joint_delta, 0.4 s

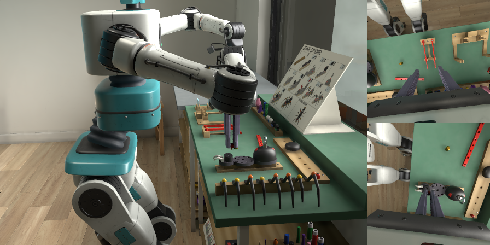R joints 74 38 -82 123 -102 96 -7, 350 -119 88, 1 0 -100, 100 2 1, 10. L joints 100 47 -102 115 -85 84 -113, 410 192 137, 0 0 -100, -2 100 0, 64. Torso joints 327. Base. Camera 161 -1146 497, 4 95 -31, 100 -5 -2

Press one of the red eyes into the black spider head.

R487492490508486493517490 B500500500
